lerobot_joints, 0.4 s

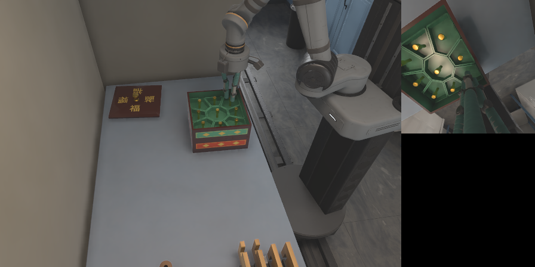R joints -11 54 14 130 -11 41 -55, 406 -157 124, -1 0 -100, 2 -100 0, 16. Torso joints 742. Base. Camera 792 654 856, -22 -65 -73, -95 31 0
{"j1.pos": -10.6, "j2.pos": 54.4, "j3.pos": 14.3, "j4.pos": 130.5, "j5.pos": -11.3, "j6.pos": 41.4, "j7.pos": -55.0, "grip.pos": 13, "t1.pos": 742.4, "forward.pos": 0.0, "left.pos": 0.0, "turn_left.pos": 0.0}

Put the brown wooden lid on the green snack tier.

{"j1.pos": -6.4, "j2.pos": 47.7, "j3.pos": 14.7, "j4.pos": 115.8, "j5.pos": -13.9, "j6.pos": 54.8, "j7.pos": -56.8, "grip.pos": 28, "t1.pos": 742.3, "forward.pos": 0.0, "left.pos": -0.2, "turn_left.pos": 0.0}
